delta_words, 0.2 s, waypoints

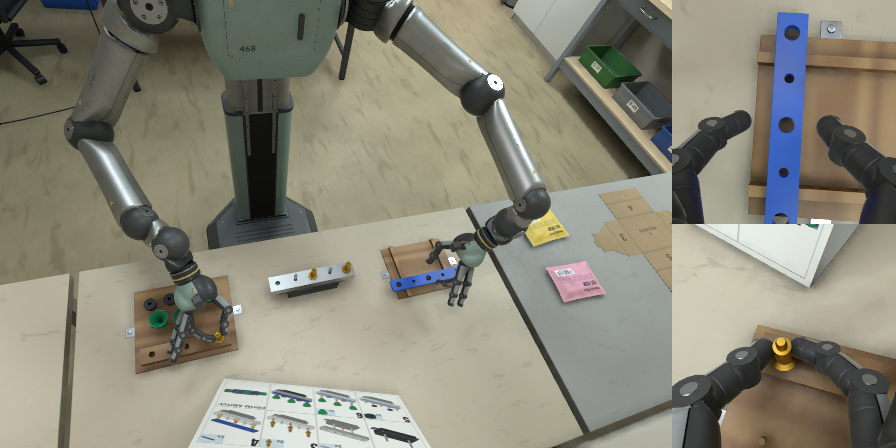R -144 913 246, 44 65 -62, -82 0 -57, 9, tips 0 -15 144, 23 99 132, 0 12 146, -23 101 130. L 416 891 435, -50 85 -18, -27 5 96, 47, tips 0 33 145, 23 -102 130, 0 -32 147, -23 -102 129. Base. Camera 972, 13 84 53, 99 -15 0

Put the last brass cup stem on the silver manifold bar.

R up 4 close 9t500515494i500493505m500477489r500494505 L right 0 close 1t500500500i500500500m500500500r500500500 B500500500
